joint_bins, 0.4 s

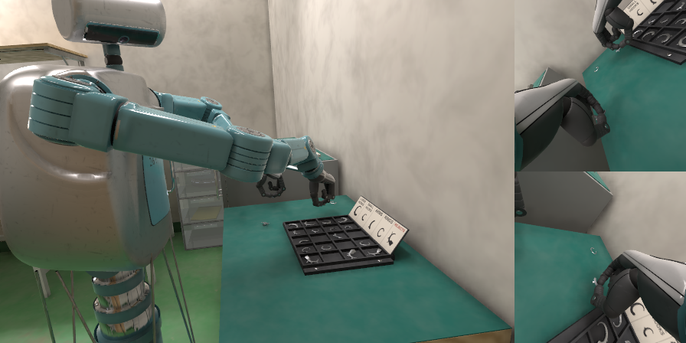R joints 79 -3 -86 56 50 -50 35, 599 102 30, 0 0 -100, 83 56 0, 0, tips 18 38 106, 19 53 107, 7 44 67. L joints 91 58 -113 126 27 -65 92, 460 235 31, 0 0 -100, -100 -4 0, 0, tips 18 -38 106, 19 -53 108, 7 -44 67. Torso joints 259. Base. Camera 338 -770 372, 7 97 -23, 99 -9 -8

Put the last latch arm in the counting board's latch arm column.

127 142 128 148 124 124 134 0 128 128 128 128 128 128 128 128 128 128 128 128 128 128 128 128 0 128 128 128 128 128 128 128 128 128 128 128 128 128
